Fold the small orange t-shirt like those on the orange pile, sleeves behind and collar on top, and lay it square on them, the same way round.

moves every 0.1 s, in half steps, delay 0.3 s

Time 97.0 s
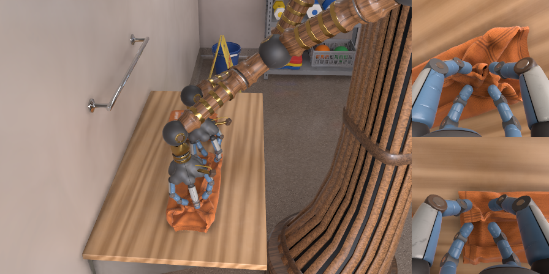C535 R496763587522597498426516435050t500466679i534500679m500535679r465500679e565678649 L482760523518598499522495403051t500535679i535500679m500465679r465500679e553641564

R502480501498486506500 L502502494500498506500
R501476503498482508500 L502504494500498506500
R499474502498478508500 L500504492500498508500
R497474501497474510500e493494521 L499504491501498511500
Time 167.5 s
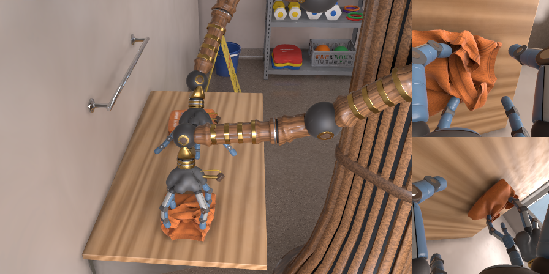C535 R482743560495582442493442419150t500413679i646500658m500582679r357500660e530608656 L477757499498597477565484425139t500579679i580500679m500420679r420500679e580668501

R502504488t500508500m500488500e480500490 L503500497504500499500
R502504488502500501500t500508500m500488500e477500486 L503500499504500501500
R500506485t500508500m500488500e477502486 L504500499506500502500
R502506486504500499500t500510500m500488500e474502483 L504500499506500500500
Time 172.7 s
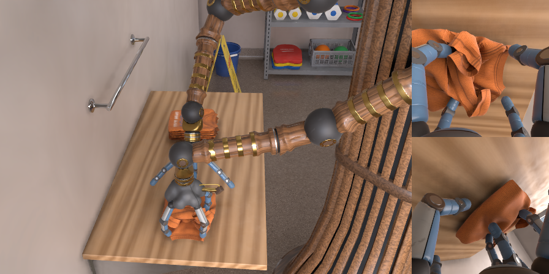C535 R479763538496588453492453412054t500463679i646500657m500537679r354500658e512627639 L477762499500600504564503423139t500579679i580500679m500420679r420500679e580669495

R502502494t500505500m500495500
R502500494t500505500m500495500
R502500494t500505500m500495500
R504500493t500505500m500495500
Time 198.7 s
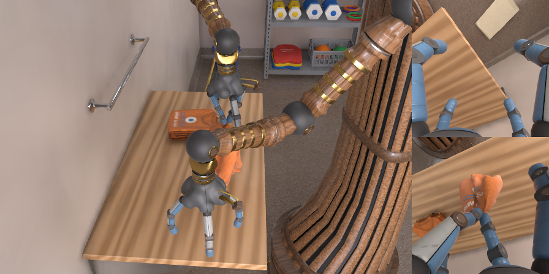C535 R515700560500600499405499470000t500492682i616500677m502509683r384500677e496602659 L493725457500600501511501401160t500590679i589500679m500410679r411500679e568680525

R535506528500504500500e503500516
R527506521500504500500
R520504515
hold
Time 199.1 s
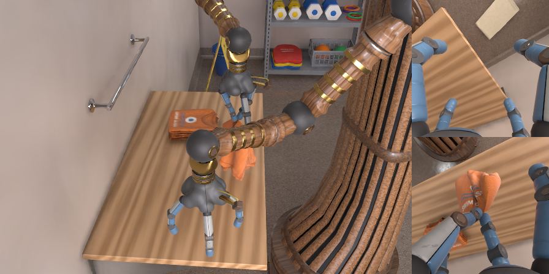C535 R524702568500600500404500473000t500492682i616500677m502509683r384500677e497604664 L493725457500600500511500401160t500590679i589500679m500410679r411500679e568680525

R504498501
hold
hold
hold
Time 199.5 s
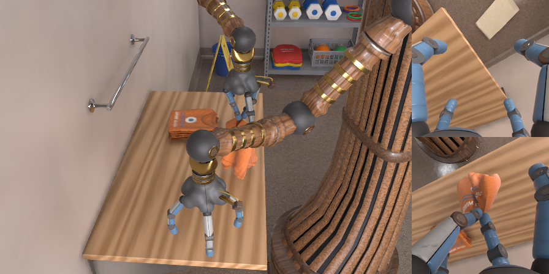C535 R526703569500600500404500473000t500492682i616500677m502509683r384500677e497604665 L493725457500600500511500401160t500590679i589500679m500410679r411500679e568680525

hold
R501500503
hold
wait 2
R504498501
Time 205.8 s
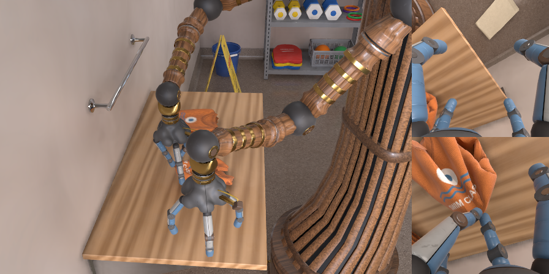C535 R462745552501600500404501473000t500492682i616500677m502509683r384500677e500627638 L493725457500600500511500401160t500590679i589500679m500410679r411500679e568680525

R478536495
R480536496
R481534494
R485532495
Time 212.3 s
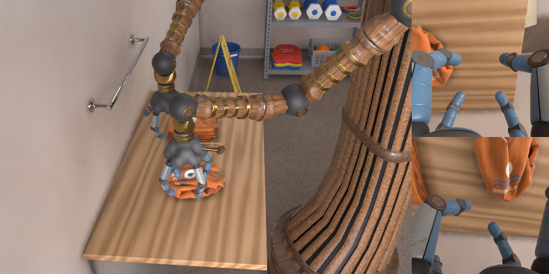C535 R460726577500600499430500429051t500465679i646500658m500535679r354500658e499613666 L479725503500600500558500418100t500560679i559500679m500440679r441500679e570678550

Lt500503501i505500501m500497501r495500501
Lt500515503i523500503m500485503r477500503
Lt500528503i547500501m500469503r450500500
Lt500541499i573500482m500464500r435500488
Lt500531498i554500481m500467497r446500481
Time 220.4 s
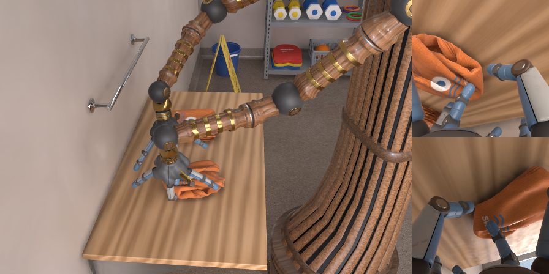C535 R460759573511597478544476414040t500471679i646500657m500530679r354500657e506638661 L464758532502597524492524403040t500530679i646500657m500471678r354500658e563673544

R504518499 L504518499
R503518499e500510479 L504516499
R503514499 L503512499
R503506499 L503508499
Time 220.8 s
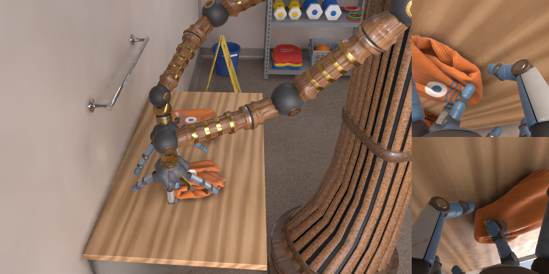C535 R459762573511597478544476414040t500471679i646500657m500530679r354500657e507641659 L464763532502597524493524403040t500530679i646500657m500471678r354500658e562673543

R503502499 L503502499
hold
hold
hold
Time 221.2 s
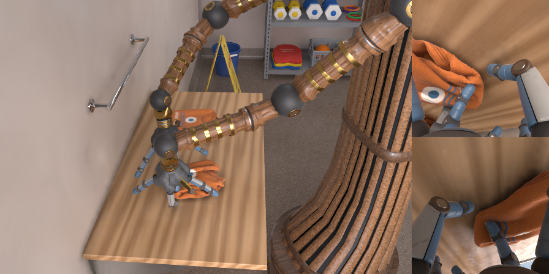C535 R459766572511597478544476414040t500471679i646500657m500530679r354500657e507642658 L464765532502597524492524403040t500530679i646500657m500471678r354500658e562674542

hold
R503500499 L503500499
R503502499 L504502499
R505502497 L504504501
R505502497 L504504501
R503504497 L502502501
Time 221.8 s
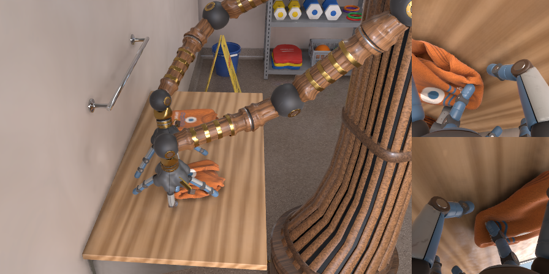C535 R459766572511597478544476414040t500471679i646500657m500530679r354500657e507642657 L464766532502597524493524403040t500530679i646500657m500471678r354500658e562674542

R503504497 L504504499
hold
Rt500498500
Rt500498501
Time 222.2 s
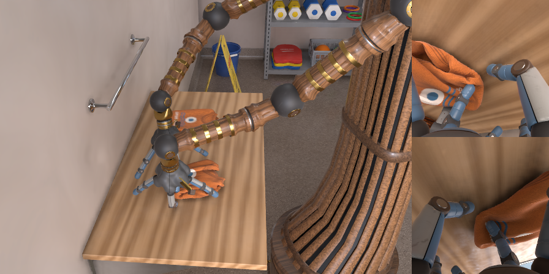C535 R459767572511597478544476414039t500472678i646500657m500530679r354500657e508643657 L464766532502597524493524403039t500529679i646500657m500471678r354500658e562673542

Rt500497501 L504504501
R504500499 Lt500502501
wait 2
Rt500497502
Rt500503501m500495500 Lt500497501m500504500
R505502497
R506504495t500504500m500495500 L503504503t500496500m500504500
R506502494t500504500m500495500 L503502503t500496500m500505500
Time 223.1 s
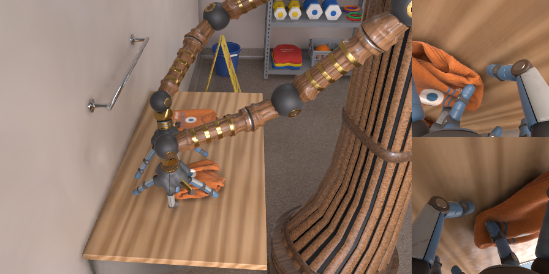C535 R459767572511597478544476414039t500471678i646500657m500530679r354500657e508643657 L464767532502597524493524403038t500528678i646500657m500471678r354500658e562673542

Rt500503501m500495500 L505502504t500497501
R506502495t500503501m500495500 Lt500497501m500505500
Rt500504501m500494500 Lt500497501m500505500
R506502495t500504501m500494500 L503502503t500496501m500505500
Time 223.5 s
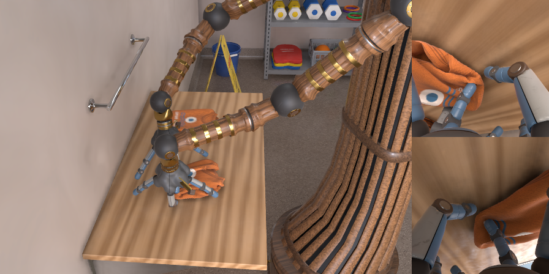C535 R460767572511597479544476414024t500479678i646500657m500523679r354500657e508643657 L464767533502597524493524403024t500521678i646500657m500477679r354500658e562674542

R506502495t500504500m500494499 L503502503t500496501m500505500
R506502495t500505500m500494499 L503502503t500496501m500506500
Rt500505500m500494499 Lt500495500m500506499
R504500495t500504500m500495500 L504502501t500495500m500506499
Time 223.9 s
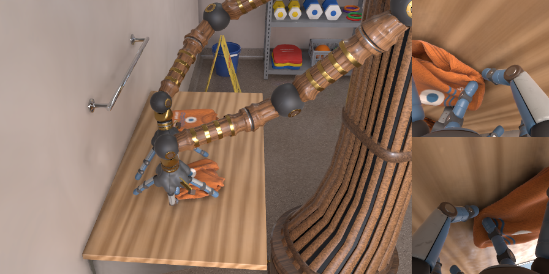C535 R460767571511597478544476414012t500485679i646500657m500516679r354500657e508643656 L464767534502597524493524403014t500515679i646500657m500482679r354500658e562674542

R504502495t500504500m500495500 L504502501t500495500m500506499
Rt500504500m500495500 L504502501t500496500m500506499
R504502499t500504500m500494501 L504502501t500495500m500506499
R504502499t500505500m500500499 Lt500494501m500502499
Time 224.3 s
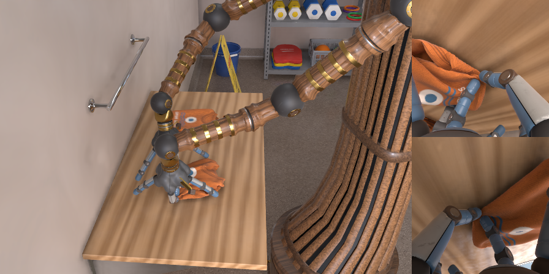C535 R460768571511597478544476414001t500490678i646500657m500511679r354500657e508644656 L464768534502597524493524403002t500509679i646500657m500487679r354500658e562674542

Rt500506501 Lt500491497i499500501m500511494r501500501
Rt500508498i499500501m500488496r501500501 Lt500484489i495500504m500527484r506500505
Rt500513489i496500504m500473487r507500506 L504504501t500477481i493500506m500539473r507500506
Rt500522482i492500507m500458476 L504502501t500475481i492500506m500540471r508500506
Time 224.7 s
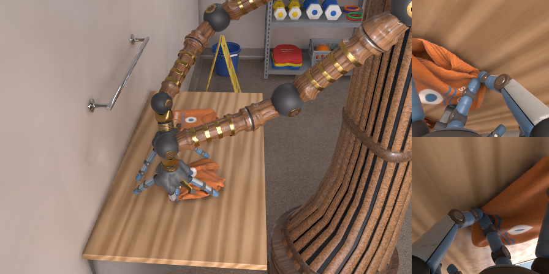C535 R461767570511597478544476414000t500495680i646500657m500510680r354500657e508644656 L464767534502597524493524403000t500504681i646500657m500486681r354500658e562673542

Rt500526480i492500507m500457472r508500506 Li492500506r508500506
R502502501i491500507r508500506 Li492500506r508500506
Ri491500506m500460471r508500506 Li492500505r508500505
Ri493500505r508500505 Li492500505r508500505
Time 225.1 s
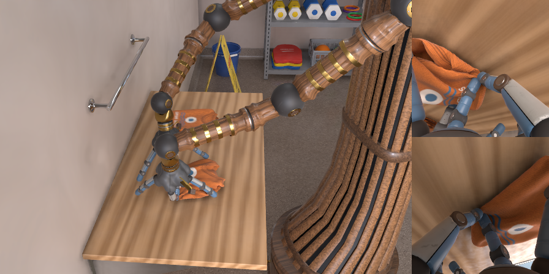C535 R461767570511597478544475414000t500492681i641500662m500505681r360500662e508643656 L464767535502597524493524403000t500505679i638500664m501489680r362500664e562673542

Ri493500505r508500505 L504502499i492500505r508500505
Ri492500505r508500505 Li492500505r508500505
Ri497500502r508500505 Li492500504r508500504
Rr508500504 Li491500504r505500502
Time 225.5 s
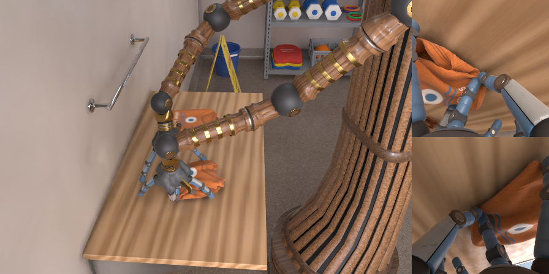C535 R461767570511597478544475414000t500491681i631500670m500504681r371500670e508643656 L464768535502597524493524403000t500505679i627500671m501489680r373500672e562674542

Ri499500500 Lr503500501
Ri499500500r504500502 Lr504500501
Ri498500501r504500502
Ri496500502 Lr502500501
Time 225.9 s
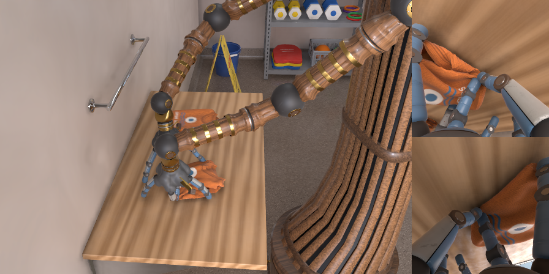C535 R461767570511597478544475414000t500491681i626500673m500504681r381500675e508643656 L464768535502597524493524403000t500505679i617500676m501489680r381500676e562674542

hold
Ri496500502r501500500
R501502503i496500502 L504500499
R503498503 L504496499
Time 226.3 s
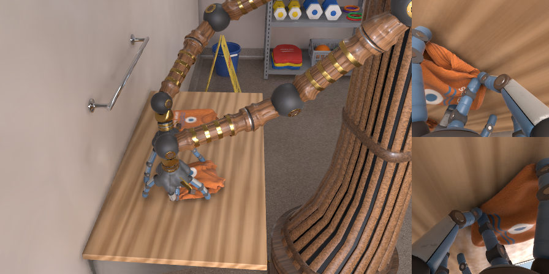C535 R461767570511597478544475414000t500491681i622500674m500504681r385500677e508643656 L464768535502597524493524403000t500505679i616500676m501489680r384500677e562674542

R503492503i497500501 L505490497
R506484502 L507484498
R506478500i498500501 L508478500
R506476500i497500501 L506474500
R506474502 L507474498t500478484
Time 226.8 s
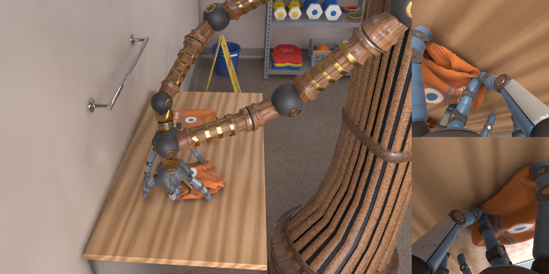C535 R461766571511597478544476414000t500491681i619500676m500503681r385500677e508642657 L465766534502597524493524403000t500505679i616500676m501489680r385500677e563674543

R506474502 L508476496m499535473
R506476500 L507476498
R506476500e494486500 L507474498
R506474500 L507476498t500485489i501500500m499527482r499500500
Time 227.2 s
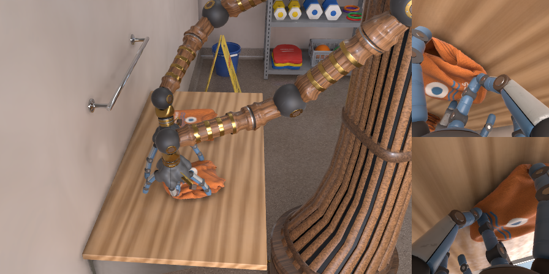C535 R462761571511597478544476414000t500491681i615500677m500503681r385500677e507640661 L466761534502597524493524403000t500503678i616500676m501491679r385500677e565676545

R506474500 L505476497i503500499r496500498
R506476500t500503498i513500493m500502498r487500493 L505476497t500486489i499500501m499526482r501500500
R506474502i521500489m500503498r479500489 L507474498t500487491i491500504m499523484r508500503
R506476502t500502498i522500487m500503498r478500487 L507476498t500493495m499514491r509500504
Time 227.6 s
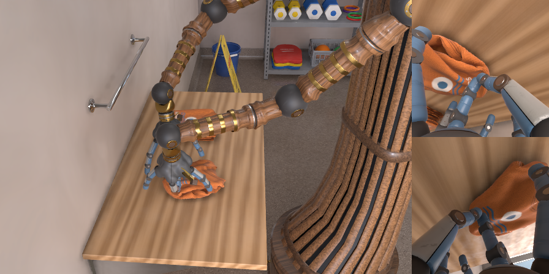C535 R463756571511597478544476414000t500491681i615500677m500503681r385500677e505636663 L467756534502597524493524403000t500504678i617500676m501491679r383500677e566676546

R506478502t500504497i513500491m500497496r487500491 L507478498t500500499i491500503m499504497r509500503
R504482499i507500494m500496497r493500494 L505482497t500500499i504500498m499503498r496500498
R504486499t500504497i504500496m500494496r496500496 L504486499t500500499i513500494m499503498r487500494
R504492499t500504498i503500498r497500498 L504490499i517500492r483500493
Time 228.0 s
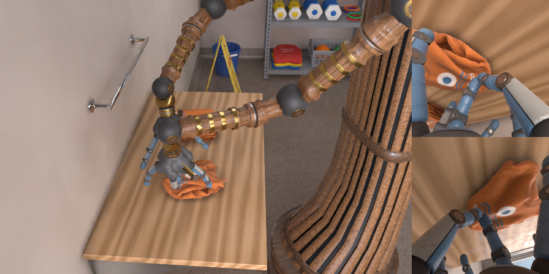C535 R463751572511597478544476414000t500492680i638500665m500509680r362500665e505633666 L467751534502597524493524403000t500506678i610500680m501491679r390500679e567677547

R503496499i502500499r499500499 Li514500493r486500493
Rt500503498i501500499r499500499 Li510500495r491500495
Rt500503498r501500500 Li506500497r494500497
Rr503500502 Li504500498r496500498
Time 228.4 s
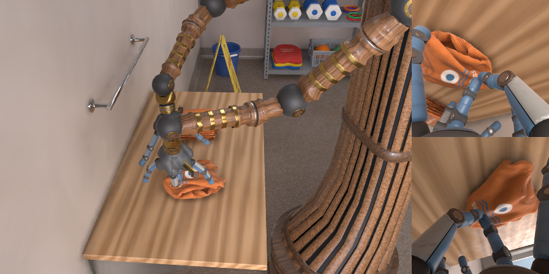C535 R463749572511597478544476414000t500493679i638500664m500508679r361500664e505632666 L468749534502597524493524403000t500508678i622500674m501491679r377500674e567677547

R503496503t500501499i504500497m500497498r502500501 L504496495t500500499i503500498m500501498r497500498
R503492511504504501500t500492500i505500496m500506499r497500498 L506494487496496501500t500508501i508500495m500493500r493500495
R500490521506508502500t500485500i509500493m500516500r492500494e494484505 L509492480494490500500t500516502i513500490m500484501r487500490e497496503
R499488529508510502500t500483501i508500493m500517501r491500493 L510488474492486500500t500518501i512500490m500483501r487500490
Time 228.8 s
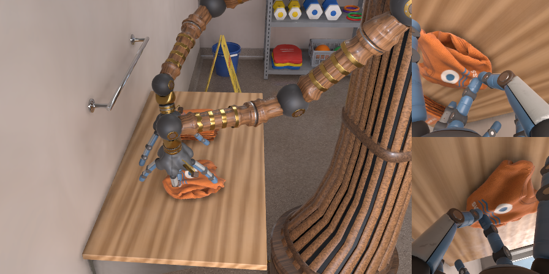C535 R463749572511597478544476414000t500493679i635500666m500508679r363500665e505632667 L468749534502597524493524403000t500508678i631500669m501491679r369500669e567677547

R500486534508512502500t500489500i505500495m500513501 L510486469492484500500t500511500i505500495
R500486534509514505500i503500497m500506500 L511488470492484500500i503500497m499495501
R500486534509514505500t500499500m500502500 L512488468492484498500t500501500
R502486532508512502500 L512486468490484497500t500499500i507500494
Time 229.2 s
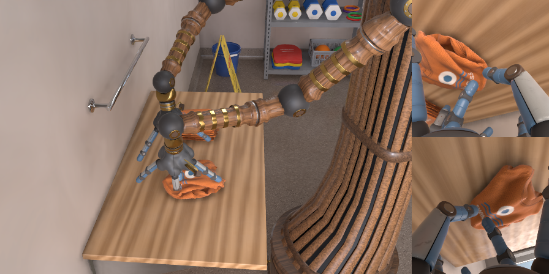C535 R463747578508598482539480410027t500476679i644500659m500523679r355500659e504628670 L469747529500598519500519402029t500525679i641500662m501476679r356500659e569678548

R499486529508510502500m500499500 L509486471492486500500m500501500
R499488523508510502500t500501500e496484501 L509490480494488500500i505500496
R502492515e495490496 L507494483496492499500i502500498
Lt500499500m500501499
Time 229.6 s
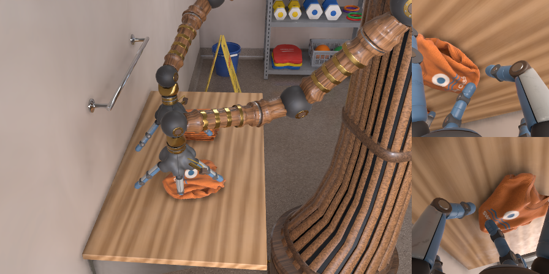C535 R462745585504599487530486406032t500474679i646500658m500526679r354500658e504624675 L471744522499599513513513402033t500526679i642500661m500473680r354500658e571679548

hold
R503498499
hold
Rt500496502i499500501m500504502r501500501
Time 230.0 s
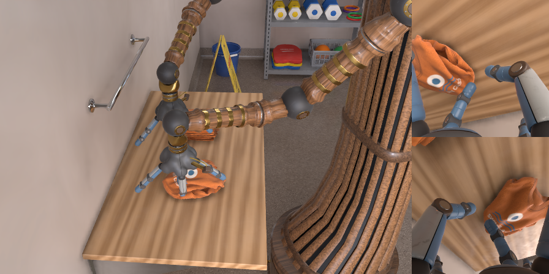C535 R462743588503599489527489404031t500475679i646500658m500525679r354500658e504622676 L472743519499599511517511402031t500525679i645500658m500475679r354500658e571680548

Rt500476507i490500508m500524507r510500508
Rt500454508i477500516m500554507r522500515
Rt500433501i470500518m500571500r528500517 L503498499
Rt500448495i474500513m500559493r525500513
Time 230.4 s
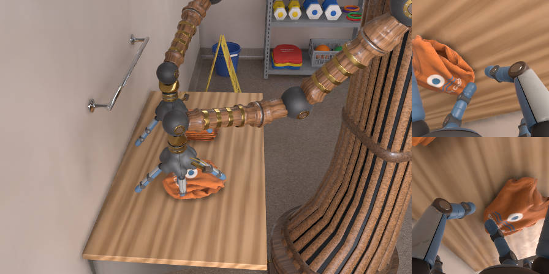C535 R462743588503599489527489404062t500459684i640500663m500540684r361500663e504622676 L472743519499599511517511402030t500525679i645500658m500475678r354500658e571680548

Rt500464492m500534492
Rt500483494i494500502
hold
Rr501500500
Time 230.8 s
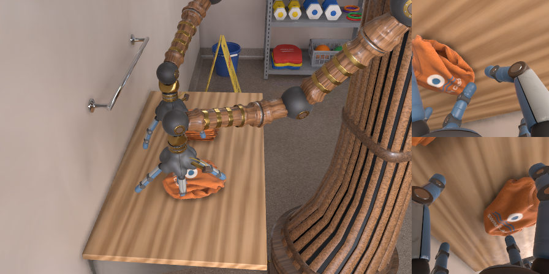C535 R462744588503599489527489404194t500393681i611500678m500607680r388500679e504622676 L471743519499599511517511402030t500525679i645500658m500475678r354500658e571680548

Rt500501500
Lt500504502i499500501m500496502r501500501
Lt500525507i491500507m500476507r510500507
Lt500546508i478500515m500446507r522500515
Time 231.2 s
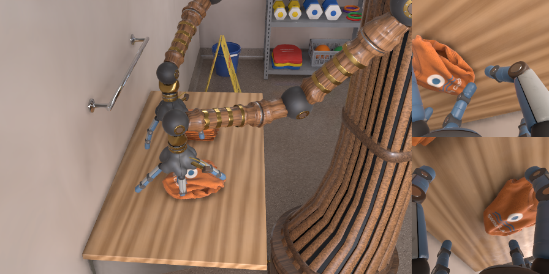C535 R462744588503599489527489404195t500389679i610500679m500609679r390500679e504622676 L471743519499599511517511402030t500525679i645500658m500475678r354500658e571680548

Lt500567500i470500517m500429499r530500517
Lt500552495i474500513m500440493r525500513
Lt500535492
Lt500517495
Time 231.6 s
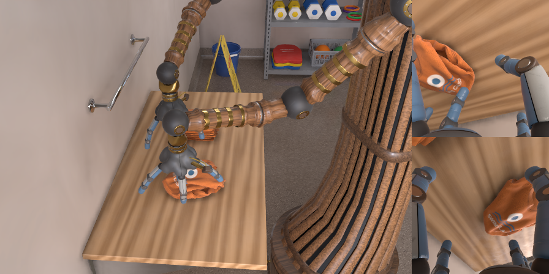C535 R462744588503599489527489404195t500390679i610500679m500609679r390500679e504622676 L471743519499599511517511402154t500586686i620500674m500413685r380500675e571680548

hold
hold
Lt500500499
R503498499502502501500t500506500i494500501m500495500r506500500 L503498499500498500500t500489500i494500500m500505500r506500500
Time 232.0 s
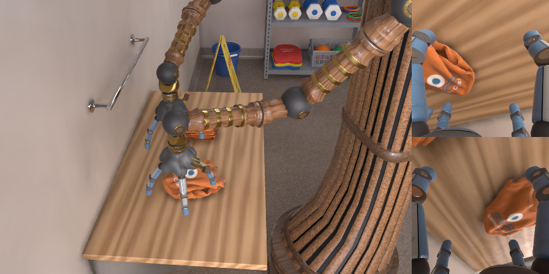C535 R462744588503599489527489404195t500390679i610500679m500609679r390500679e504622676 L471743519499599511517511402195t500611679i610500679m500390679r390500679e571680548

Rt500511500i488500501m500489500r511500500 L503498499498496499500t500487500i488500500m500511500r512500500
R503498499500504500500t500511500i488500500m500489500r511500500 L503498499498494499500t500489500i488500500m500511500r511500500
R503498499500506500500t500508499i490500499m500490499r510500499 L503498499500494500500t500493500i488500500m500511500r511500500
R503498499502508501500t500506499i490500499m500490499r511500499 L503498499499492502500t500495500i488500500m500511500r511500500
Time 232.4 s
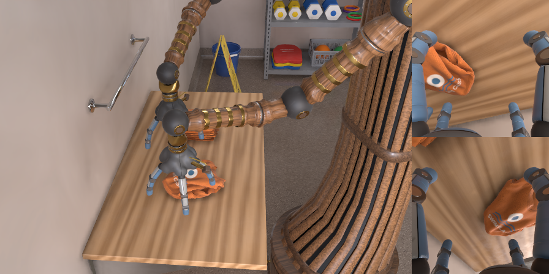C535 R462744588503599490526490404186t500397679i603500680m500603680r397500679e504622675 L471743519499599510519510402185t500601679i603500679m500397679r397500679e571679548

R503498499502508501500t500505500i489500500m500490500r511500500 L504500501497488501500t500495500i488500500m500511500r511500500
R505498497502508501500t500506500i488500500m500488500r512500500 L504500499498486499500t500494500i488500500m500511500r511500500
R505498497502510501500t500508500i488500500m500488500r513500500 L504500499499486497500t500493500i488500500m500511500r511500500
R503500497503512499500t500508500i488500500m500489500r512500500 L504500501498484499500t500492500i488500500m500511500r511500500
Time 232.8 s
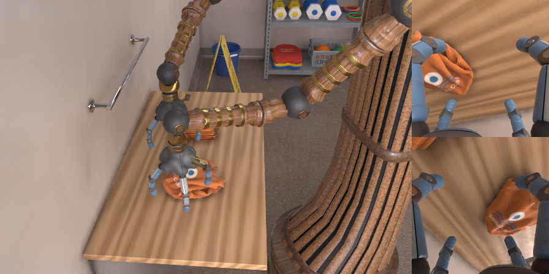C535 R462744588502600491520490403160t500408679i587500679m500588679r413500679e504622675 L471743520498600509527509404159t500592679i585500679m500413679r413500679e571680549

R501500498504514499500t500508500i488500500m500488500r512500500 L503500503498482499500t500491500i488500500m500511500r511500500e493490510
R503500497504514501500t500509500i488500500m500488500r512500500 L503498503498482499500t500491500i488500500m500511500r511500500
R505498497502514501500t500509500i488500500m500488500r512500500 L501498503498480499500t500491500i488500500m500511500r512500500
R505500497502514501500t500510500i488500500m500488500r512500500 L503500503496480499500t500491500i488500500m500512500r512500500
